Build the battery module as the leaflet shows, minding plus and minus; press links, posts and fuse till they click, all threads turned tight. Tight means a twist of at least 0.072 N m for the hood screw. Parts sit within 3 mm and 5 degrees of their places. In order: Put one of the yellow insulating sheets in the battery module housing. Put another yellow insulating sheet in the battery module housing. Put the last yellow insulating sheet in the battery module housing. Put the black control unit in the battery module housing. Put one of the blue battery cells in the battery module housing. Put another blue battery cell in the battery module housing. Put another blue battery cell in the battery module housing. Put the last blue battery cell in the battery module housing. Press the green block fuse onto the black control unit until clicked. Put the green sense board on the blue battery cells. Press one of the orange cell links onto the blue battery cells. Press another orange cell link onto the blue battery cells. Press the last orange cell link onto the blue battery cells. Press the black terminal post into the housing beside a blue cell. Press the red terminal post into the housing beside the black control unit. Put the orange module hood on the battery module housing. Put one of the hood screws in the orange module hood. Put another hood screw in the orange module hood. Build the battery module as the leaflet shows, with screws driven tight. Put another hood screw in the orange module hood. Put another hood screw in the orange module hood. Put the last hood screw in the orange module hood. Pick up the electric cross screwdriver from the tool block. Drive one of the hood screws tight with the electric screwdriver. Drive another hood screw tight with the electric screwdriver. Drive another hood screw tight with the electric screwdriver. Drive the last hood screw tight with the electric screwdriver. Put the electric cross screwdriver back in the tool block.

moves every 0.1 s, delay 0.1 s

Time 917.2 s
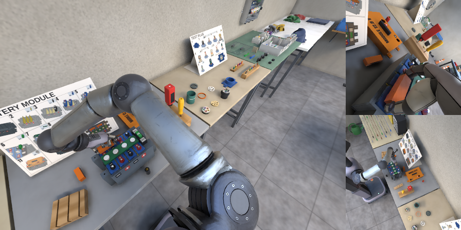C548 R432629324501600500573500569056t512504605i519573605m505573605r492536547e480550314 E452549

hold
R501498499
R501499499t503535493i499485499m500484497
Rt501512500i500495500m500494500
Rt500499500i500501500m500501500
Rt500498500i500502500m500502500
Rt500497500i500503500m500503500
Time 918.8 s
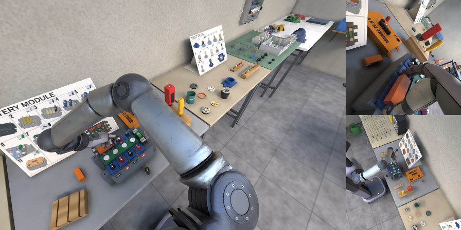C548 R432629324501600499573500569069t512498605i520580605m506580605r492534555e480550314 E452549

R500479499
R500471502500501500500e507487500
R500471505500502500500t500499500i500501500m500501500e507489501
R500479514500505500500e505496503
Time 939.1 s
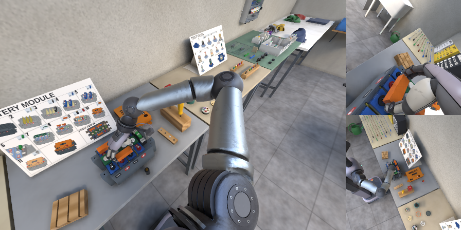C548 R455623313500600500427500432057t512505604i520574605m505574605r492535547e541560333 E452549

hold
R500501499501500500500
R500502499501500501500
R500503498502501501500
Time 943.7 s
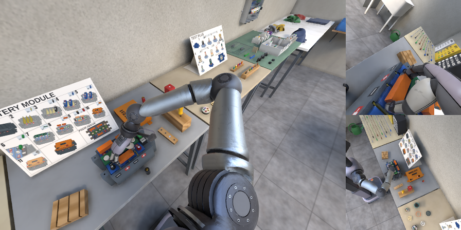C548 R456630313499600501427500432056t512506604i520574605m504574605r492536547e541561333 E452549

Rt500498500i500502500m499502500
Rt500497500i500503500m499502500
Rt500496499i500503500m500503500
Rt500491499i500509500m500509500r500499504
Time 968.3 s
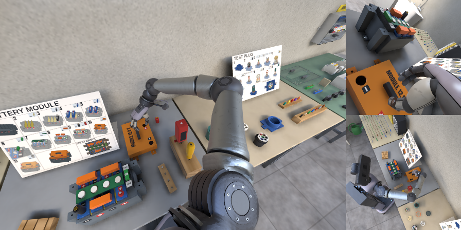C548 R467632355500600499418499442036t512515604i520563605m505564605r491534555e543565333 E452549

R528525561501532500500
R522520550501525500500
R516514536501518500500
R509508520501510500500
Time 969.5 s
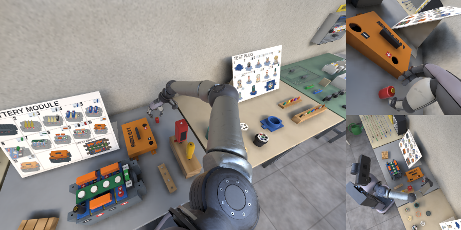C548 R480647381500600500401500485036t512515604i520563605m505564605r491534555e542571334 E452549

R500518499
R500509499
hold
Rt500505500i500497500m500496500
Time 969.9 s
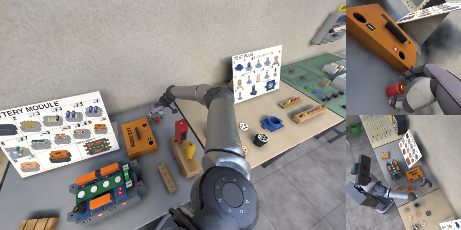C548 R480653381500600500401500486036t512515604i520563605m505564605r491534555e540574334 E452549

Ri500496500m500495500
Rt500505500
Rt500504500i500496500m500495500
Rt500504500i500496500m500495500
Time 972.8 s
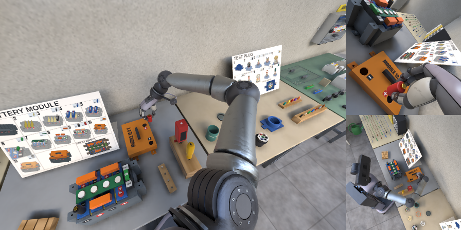C548 R475623358500600501410501456015t513526604i520555605m505552605r491536547e554565329 E452549

R484485423499472500500
R483485423499472500500
R483485423499471500500
R483485423499471500500
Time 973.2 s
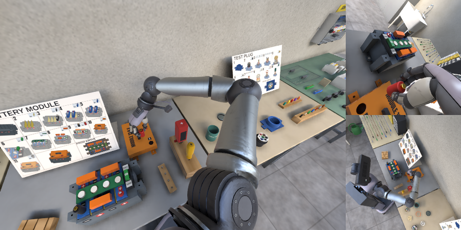C548 R469617332500600501429501430015t513526604i520555605m505552605r491536547e553562329 E452549

R484485423500472500500e469481506
R484485424500472500500e462480506
R484486424499472500500
R484494427499473500500
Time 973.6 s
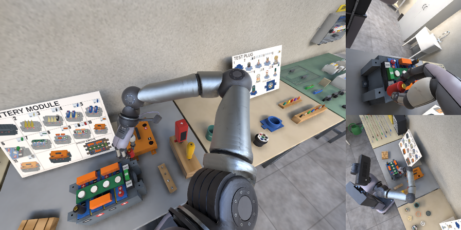C548 R463612307500600501456501410015t513526604i520555605m505552605r491536547e543556331 E452549

R485509432499475500500
R489523447499481500500
R493531467499488500500
R497527485
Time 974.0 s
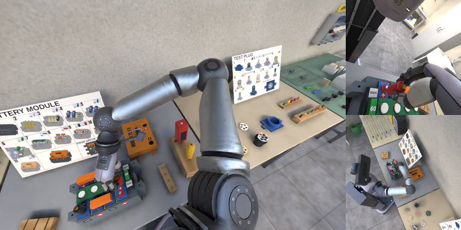C548 R459613287500600501481501402015t512526604i520555605m505552605r491536547e526550332 E452549

R499517495
hold
hold
hold
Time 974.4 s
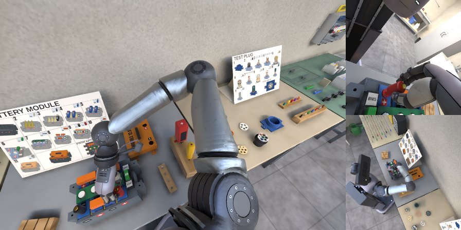C548 R458621281500600500488500401015t512526604i520555605m505552605r491536547e520552332 E452549

hold
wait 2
R499501499501500499500
R499502499501500498500
R498503499501500497500
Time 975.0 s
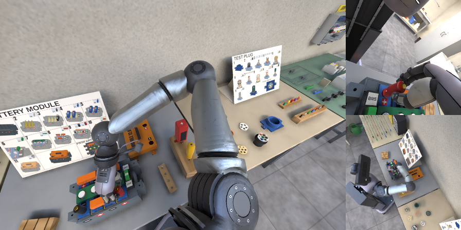C548 R458621281500600500488500401015t512526604i520555605m505552605r491536547e520552332 E452549

R498503499501500497500
R499504499
R499505498t502511497r500501500
R500505499
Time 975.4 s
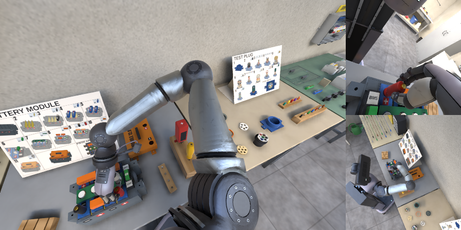C548 R457623281504600501488502401015t512526604i520555605m505552605r491536547e518551332 E452549

R500505499
R500505499
R500505499
R500505499
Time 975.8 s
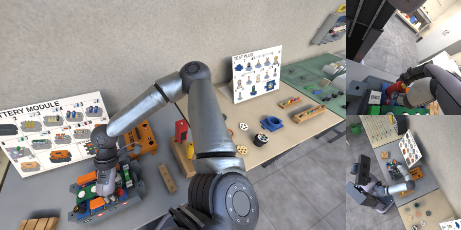C548 R457624281503600501488502401015t513526604i520555605m505552605r491537547e518552332 E452549

R499505499
hold
hold
hold
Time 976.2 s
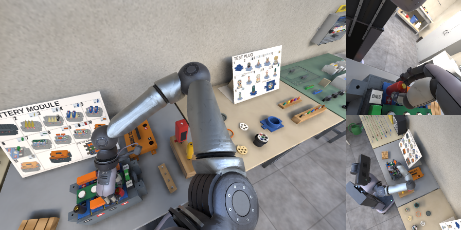C548 R457626281503600501488502401015t513526604i520554605m505552604r491537547e517553333 E452549

R500502499t501518494i498491498m500493498
R500503499t502522492i498489497m500491497
R500505499t502523491m500490496
R501506499i499488496
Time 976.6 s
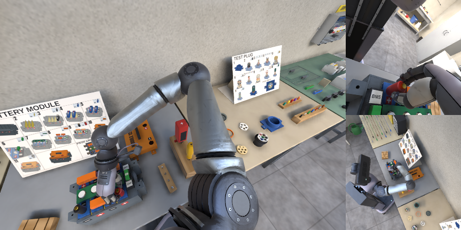C548 R457626281503600501488502401014t513526604i519554605m505552605r491537547e517553333 E452549

R501507499
R501508499
R501509499
R501510499
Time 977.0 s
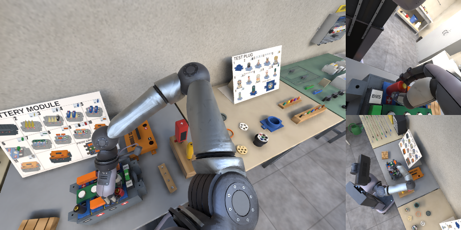C548 R457626281503600501488501401014t513526604i520554605m506551604r491537547e517553333 E452549

R501511499i498490497m499490496
R501512499
R501512499
R501512499
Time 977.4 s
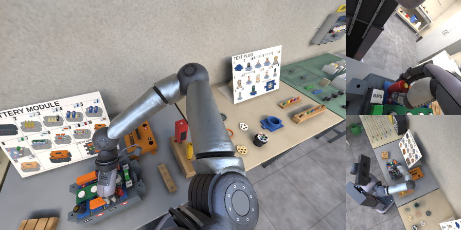C548 R457627281503600501488502401013t512526604i520553605m505550604r491537547e516553333 E452549

R501512499
R501513499
hold
hold
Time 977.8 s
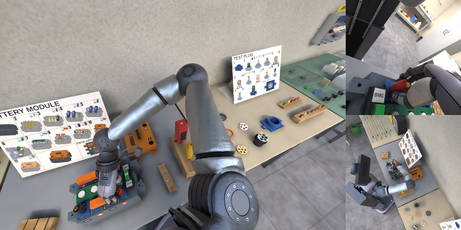C548 R457629281503600501488502401013t512527604i520554605m504550604r491537547e516554333 E452549

R501508498
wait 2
R501505498
R501502498
R501499498
R501497498
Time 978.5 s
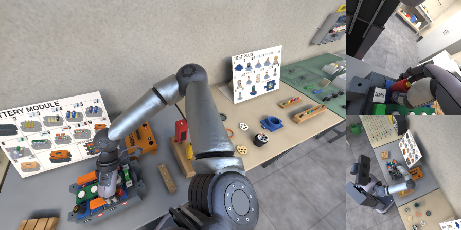C548 R457629281503600501488502401013t512527604i521554605m504550604r491537547e516554333 E452549

R501497498
R501497498
hold
Rm500490495
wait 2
R501499497
R501500498t502516494i498492497m500492496e501503501
Rt501506499i499497500m500497499e501503501
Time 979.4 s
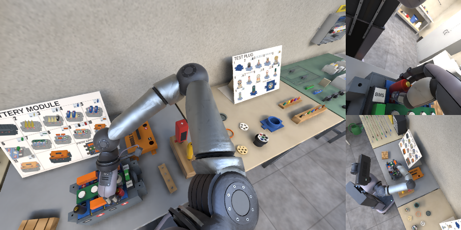C548 R457629281504600501488502401013t512527604i521554605m504550605r491537547e516553332 E452549

Rt500499500i500501500m500501500
Rt500498500i500502500m500503500
Rt500497500i500503500m500504500
Rt500496500i500504500m500505500
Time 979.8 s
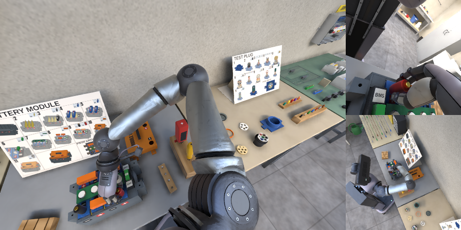C548 R457629281503600501488502401015t512525604i521555605m504551605r491537547e516554333 E452549

Rt501494500i500505500m501509500r500498503
Ri500503500m501507500r500498505
Rm501504500r500498506
Rr500499505
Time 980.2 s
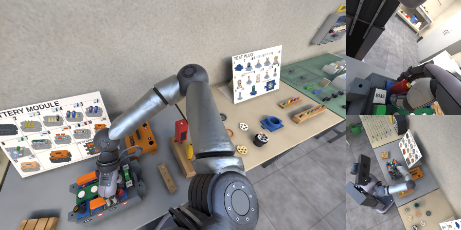C548 R457629281504600501488502401028t513519604i521561605m504560605r491535550e516554333 E452549

hold
Rr500500502
hold
Ri499500500r500500501
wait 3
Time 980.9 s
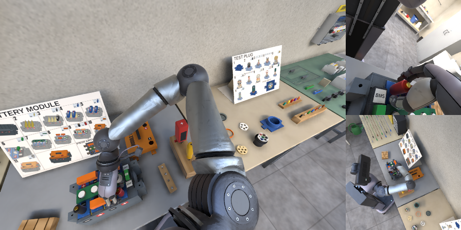C548 R457629281504600501488502401030t513518604i520561605m505561605r491534555e516554333 E452549

hold
R499500498
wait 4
R500489499
R500478499
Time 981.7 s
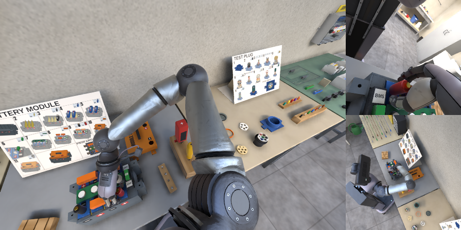C548 R457629281504600501488502401030t513518604i520561605m505561605r491534555e516554333 E452549

R500467499
R500463502500501500500
R500468518500508500500
R499478537501516500500
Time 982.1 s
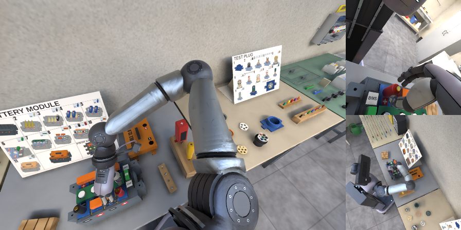C548 R457620281503600501488502401030t513518604i520561605m505561605r491534555e519551332 E452549

R498494556501523501500
R498508567501528501500
R499517572500530501500e536521503
R499520573500531501500
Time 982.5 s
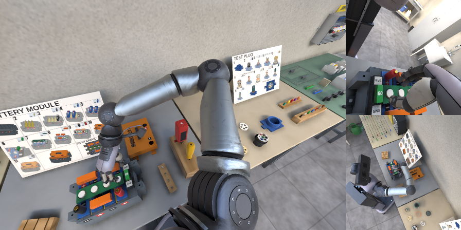C548 R457616297503600501466502406030t513518604i520561605m505561605r491534555e530551332 E452549

R499521573501530501500
R499521573501530501500
R499521573501530501500
R499521572501531501500
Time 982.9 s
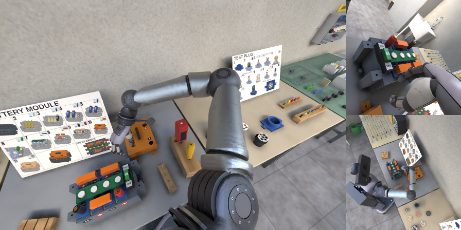C548 R457623322502600500435501424030t513518604i520561605m505561605r491534555e539558333 E452549

R499523570501530501500
R499526564501527501500
R499530547501520501500
R499531528501512501500
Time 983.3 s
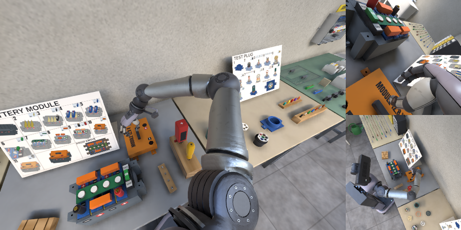C548 R457631346501600500413501450030t513518604i520561605m505561605r491534555e539561333 E452549

R499523512
R499512504500502500500
hold
hold
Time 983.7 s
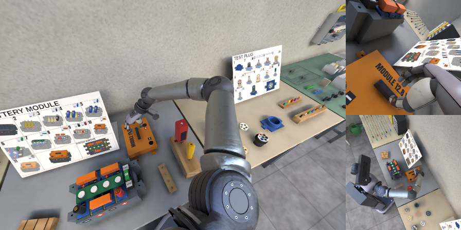C548 R457639353500600500408500460030t513518604i520561605m505561605r491534555e537565334 E452549

hold
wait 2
R501508498
R501517498
R502524499501500500500
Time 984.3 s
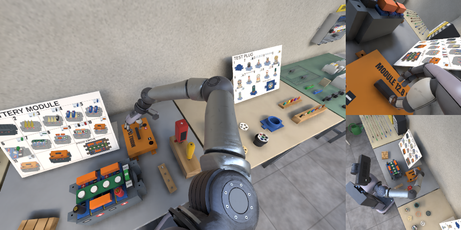C548 R457639353500600500408500460030t513518604i520561605m505561605r491534555e536565334 E452549

R501523499
R501515499
hold
R500501499
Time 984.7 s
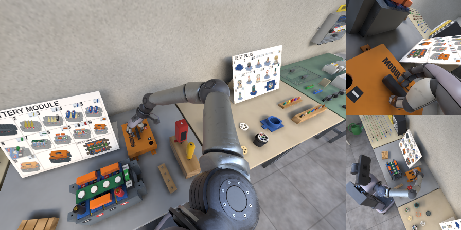C548 R457647353500600500408500460030t513518604i520561605m505561605r491534555e535568335 E452549

Rt500503500i500496500m500497500
Rt500504500i500495500m500496500
Rt500504500m500496500
Rt500504500i500495500m500496500
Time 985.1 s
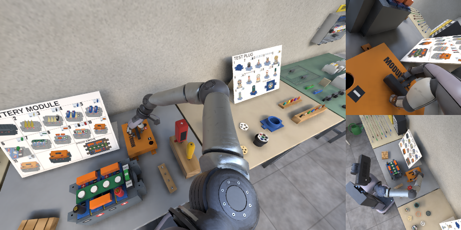C548 R457648353500600501408500460026t513520604i520558605m505558605r491534555e535568335 E452549

Rt500503500i500495500m500496500
Rt500503500i500495500m500496500
Rt500503500i500495500m500496500
Rt500503500i500495500m500496500
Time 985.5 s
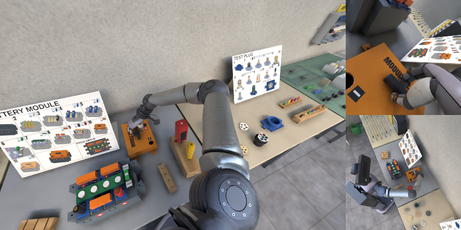C548 R457648353500600501408500460016t513524604i520552605m505554605r491534555e535568335 E452549

Rt500504500i500495500m500496500
Rt500502500i500500499m500496500
Rt500499500i500501499m500495500
Rt500504499i500496499m500499499
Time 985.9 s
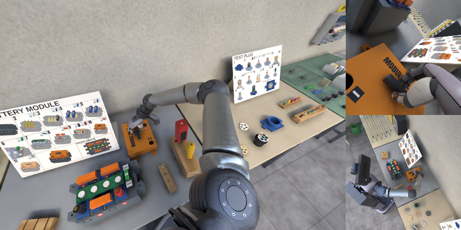C548 R457648353500600501408500460012t513526605i520550606m505550605r491534555e535568335 E452549

Rt500509498i499493499m500498498r500500498
Rt501513496i499492498m500497497
Rr500500497
Rm500496499
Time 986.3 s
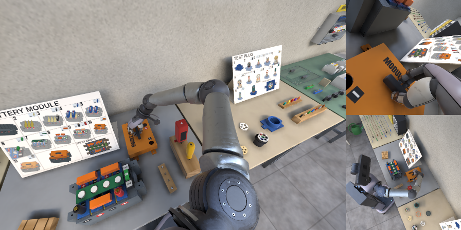C548 R457648353500600501408500460010t513526605i520549606m505549605r491534554e535568335 E452549

Rt501511497m500496499r500500498
Rr500500498
hold
Rr500500498
hold
R500493499r500501498
R500480499
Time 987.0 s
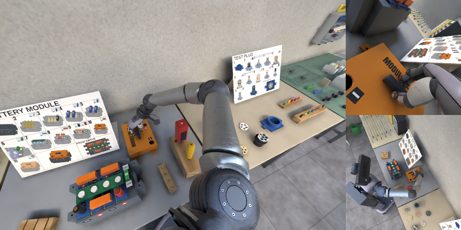C548 R457648353500600501408500460010t513526604i520548605m505549605r492534550e535568335 E452549

R500462499e512488497
R500444498i498493498r500501498e516482495
R500432498e517480494
R500426498
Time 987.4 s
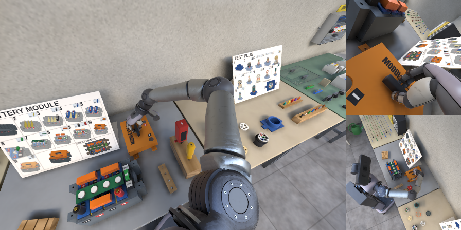C548 R457638353500600500408500460010t513527604i520548606m505549605r491535548e538564334 E452549

R500426498
R500430498
R500440498
R500454498
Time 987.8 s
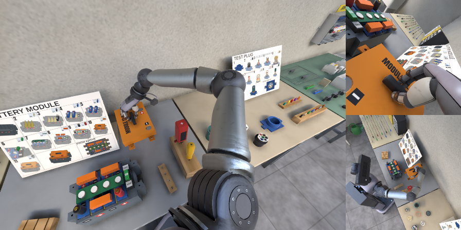C548 R457617353500600501408500460010t513527604i520548606m505549605r491536547e542557332 E452549

R500470499
hold
hold
hold
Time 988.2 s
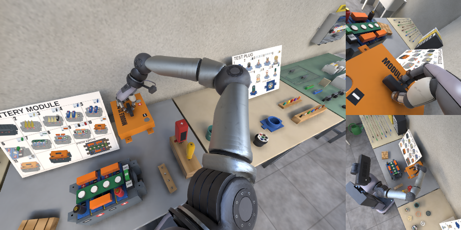C548 R457602353500600501408500460010t513527604i520548606m505549605r491536547e543554331 E452549

hold
B499503498
B498511492
B496524482
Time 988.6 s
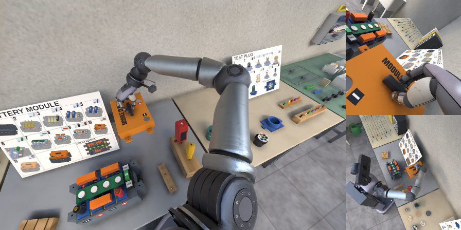C548 R457602353500600500408500460010t513527604i520548606m505549605r491536547e543554330 E452549

B494537473
Rt503511497i499492497r500501500 B492548465
B491556459
B490562455
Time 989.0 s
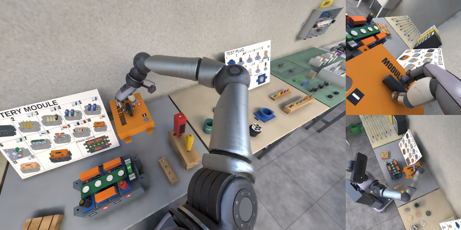C548 R457602352500600500408500460010t513527604i520548606m505549605r491536547e542553330 E452548

B490565452
B490566451
B491564452
B491560456
